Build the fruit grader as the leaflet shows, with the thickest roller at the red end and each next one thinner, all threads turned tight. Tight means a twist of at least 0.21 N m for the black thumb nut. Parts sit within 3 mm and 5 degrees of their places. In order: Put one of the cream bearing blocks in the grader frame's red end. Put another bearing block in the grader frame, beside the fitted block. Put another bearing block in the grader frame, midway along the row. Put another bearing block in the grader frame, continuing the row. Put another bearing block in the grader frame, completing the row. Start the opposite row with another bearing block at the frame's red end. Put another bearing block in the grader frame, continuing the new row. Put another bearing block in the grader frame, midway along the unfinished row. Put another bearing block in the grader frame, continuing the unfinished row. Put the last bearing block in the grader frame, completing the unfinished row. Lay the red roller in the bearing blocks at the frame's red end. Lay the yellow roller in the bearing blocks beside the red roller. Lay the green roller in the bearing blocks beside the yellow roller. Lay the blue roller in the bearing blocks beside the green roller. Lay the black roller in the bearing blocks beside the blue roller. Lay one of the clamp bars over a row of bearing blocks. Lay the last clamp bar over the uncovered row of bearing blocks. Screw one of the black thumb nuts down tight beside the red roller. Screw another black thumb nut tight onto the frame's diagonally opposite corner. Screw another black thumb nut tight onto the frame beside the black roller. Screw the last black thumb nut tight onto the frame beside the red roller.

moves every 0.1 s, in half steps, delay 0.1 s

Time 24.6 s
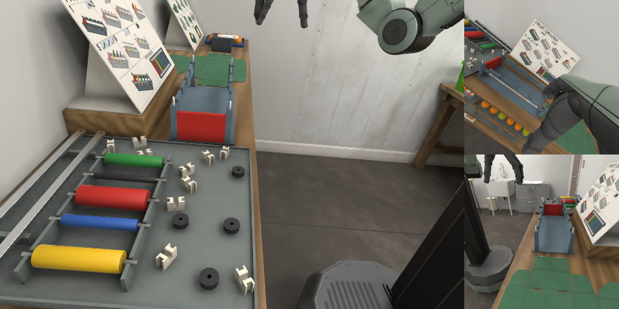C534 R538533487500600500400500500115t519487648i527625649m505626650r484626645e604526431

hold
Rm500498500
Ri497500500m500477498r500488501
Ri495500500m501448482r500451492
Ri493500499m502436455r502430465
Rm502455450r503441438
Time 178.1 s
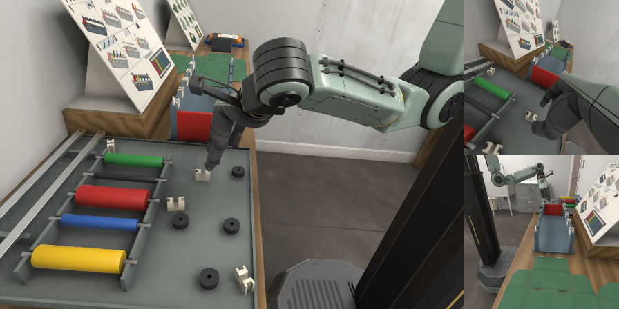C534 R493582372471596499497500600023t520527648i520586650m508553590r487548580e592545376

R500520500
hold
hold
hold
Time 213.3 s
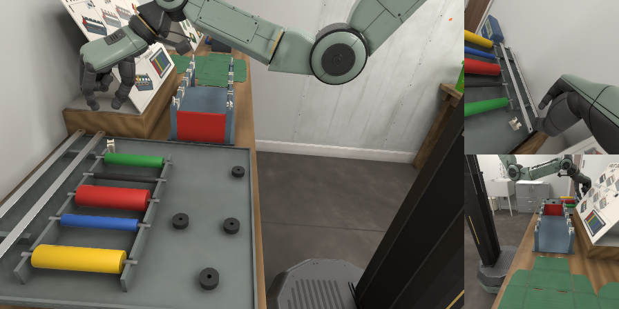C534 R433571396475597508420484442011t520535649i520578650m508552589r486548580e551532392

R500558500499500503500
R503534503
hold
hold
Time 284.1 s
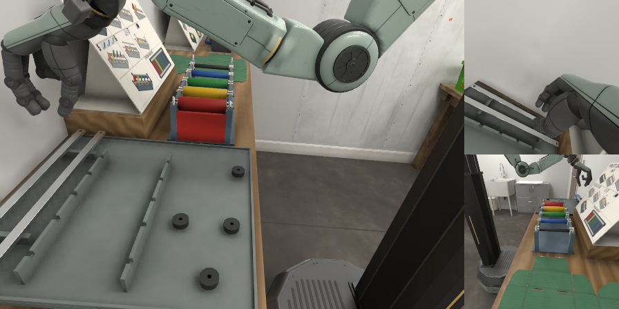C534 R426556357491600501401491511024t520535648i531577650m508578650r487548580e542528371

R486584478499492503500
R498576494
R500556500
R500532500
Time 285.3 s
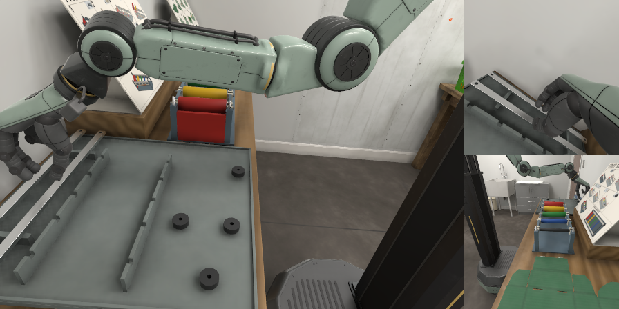C534 R421582350490600500401490503024t520535648i531577650m508578650r487548580e542527369

R500540500
R500534500499500503500
R500528500
R500516500
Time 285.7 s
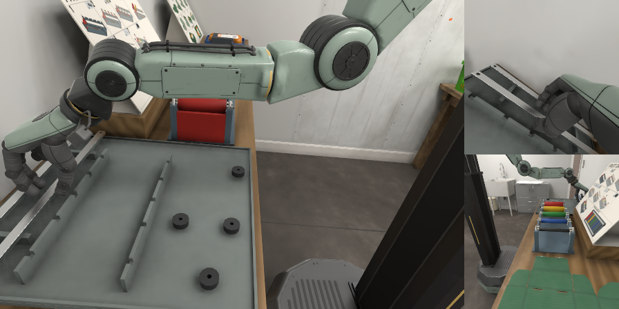C534 R421590350490599500401490503024t520535648i531577650m508578650r487548580e541527369

R500504500
hold
hold
Rt500502501i500496500m500496500
Rt500504501i500494500m500494500
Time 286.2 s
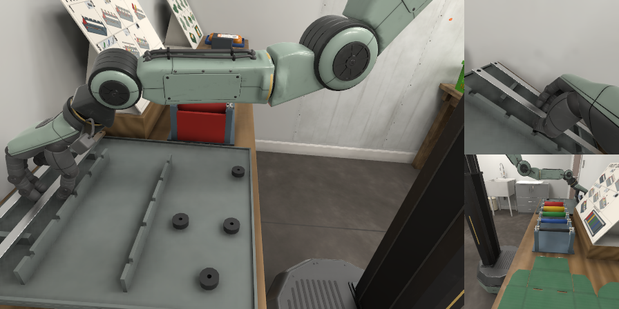C534 R421592350489599500401489503024t520535648i531577650m508578650r487548580e541527369

Rt500504500i500494500m500494500
Rt500506500i500494500m500494500
Rt500506500i500494500m500494500
Rt500505499i499497499m500497499
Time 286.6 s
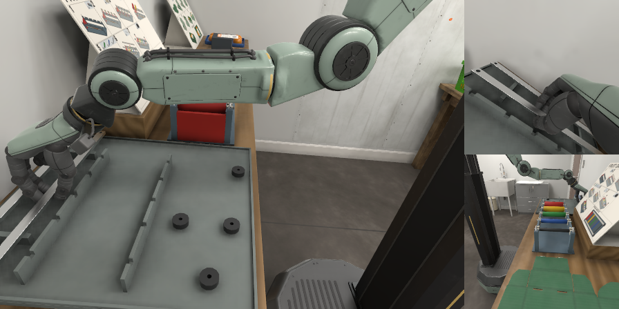C534 R421592350489599500401489503013t520539649i531571651m508571651r487548580e541527369

Rt501515495i498493497m499494496r500500497
Rt502524491i498489495m499489494r500500496
R500490500t503526490i498487495m499488494
R500468500t503527490i498486495m499486494r500500497
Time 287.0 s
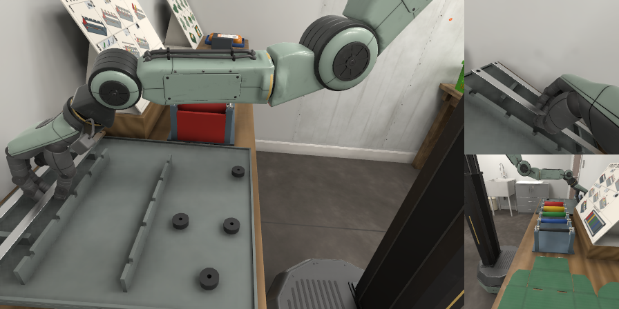C534 R421592350489599500401489503010t520541649i531570650m508570650r487549576e541527369

R498440501r500500497
R500418500r500500497
R500396500r500501497
R500382500502500499500r500501497
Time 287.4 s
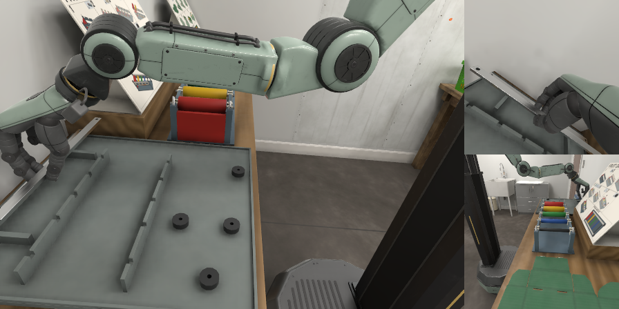C534 R421578350489599500401489503010t520541649i531569650m508570650r487549573e542528369

R502376504
R506376508501500497500r500501497
R522394530
R547430563503500497500
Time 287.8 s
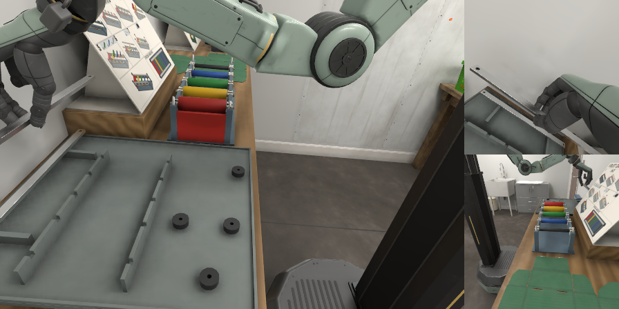C534 R422551351489599500401489503010t519541649i531569650m508570650r487550569e540526369

R564470588r500502498
R573496597
R574514601501498497500
R574520601
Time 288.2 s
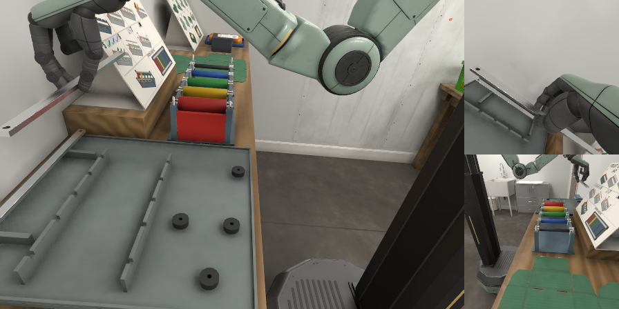C534 R437546370490599501401489503010t519540649i531569650m508570650r486552567e547531376

R574520601503500497500
R576520600
R574518601
R574518601
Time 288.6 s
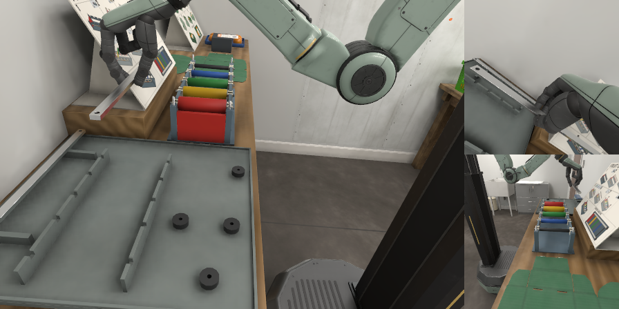C534 R453550392490599502400490502010t519540649i531569650m508570650r486552567e561538384

R574520601503500497500
R573520599
R573518599
R575518598504500498500
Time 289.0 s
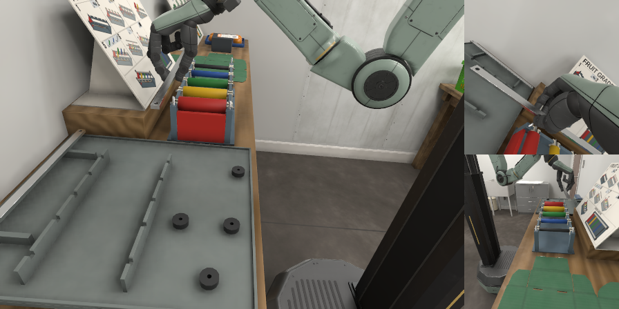C534 R470555414491600503400491502010t519540649i531569650m508570650r486552567e574542388

R576520600
R573518599
R573518597501500497500
R569518594
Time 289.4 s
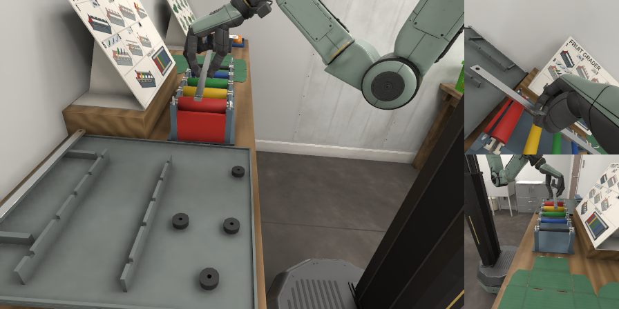C534 R486559436491600504400491501010t519540649i531569650m508570650r486552567e582543391

R563516584
R553512571
R541508554
R529506537
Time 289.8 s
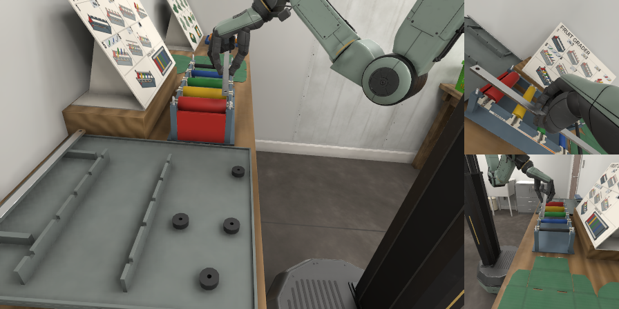C534 R499562453491600504400491501010t519540649i531569650m508570650r486552567e585543395

R517504523
hold
R500500500502500499500
hold
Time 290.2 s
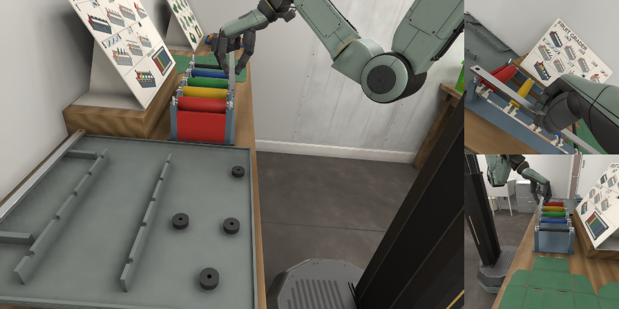C534 R502563457492600504400492501010t519540649i531569650m508570650r486552567e585543397

R502498499502500499500
R500500500
R499504498501502497500
R499508498
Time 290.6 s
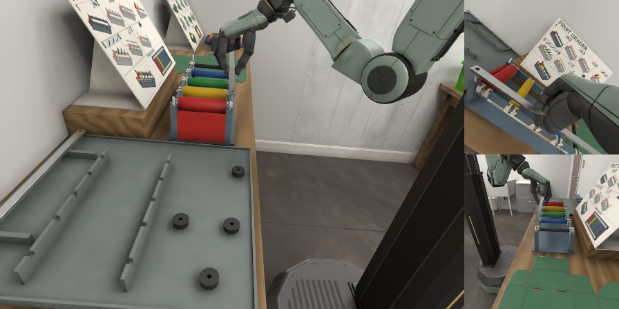C534 R502563457492600505400492501010t519540649i531569650m508570650r486552567e585543397

R499508498501502497500
R500508500
R500508500
R500506500
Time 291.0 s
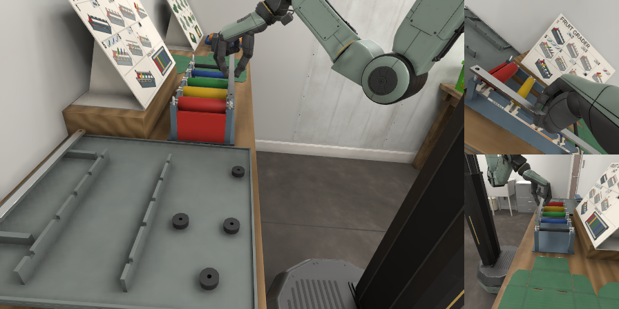C534 R502565457494600506400494502010t519540649i531569650m508570650r486552567e585543396

hold
Rt504527489
hold
hold
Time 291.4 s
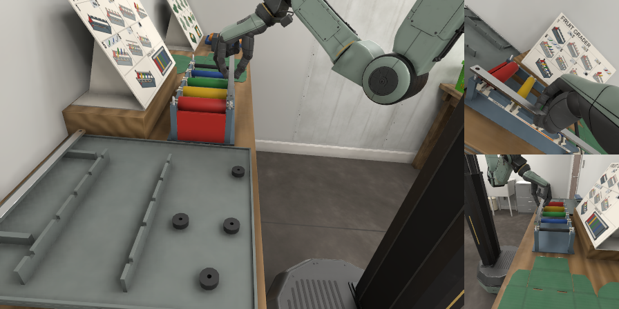C534 R502566457494600506400494503010t520541649i531569650m508570650r486552567e586543396

hold
R500502500
R500504500498500501500
hold
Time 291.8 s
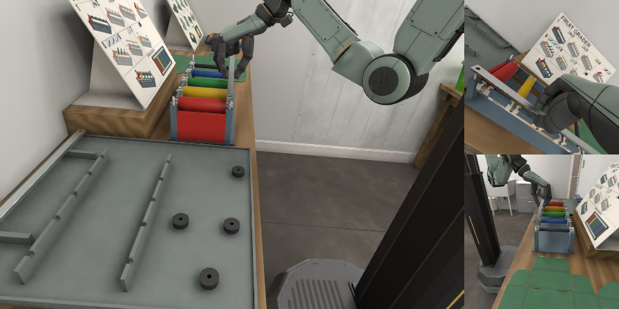C534 R502566457494600505400494503010t520541648i531569650m508570650r486552567e586543396

R500502500
R500506500
R500510500
R500510500
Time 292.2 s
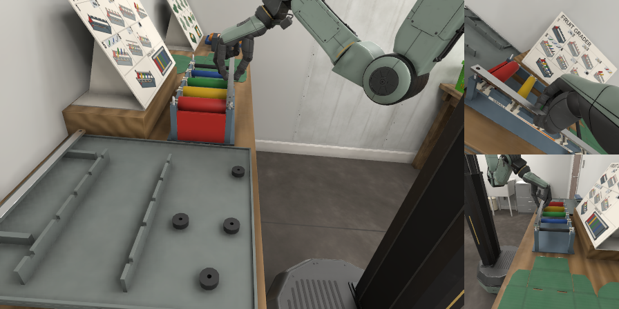C534 R502568457494600505400494503010t520541648i531569650m508570650r486552567e586543396

R500510500
R500508500
R500508500
R500508500
